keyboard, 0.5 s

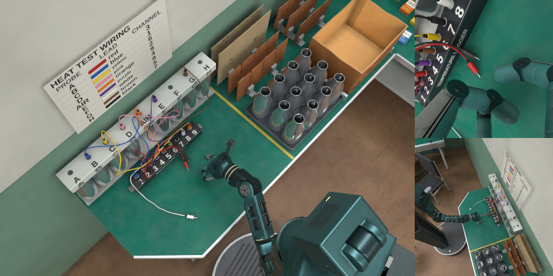R 5 1419 505, -47 75 46, 54 66 -53, 32, tips 0 29 107, 19 11 136, -19 11 136. Base. Camera 1505, 1 92 39, 100 -1 0

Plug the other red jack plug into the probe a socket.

> a17 f11 w3 k10 q1 l1
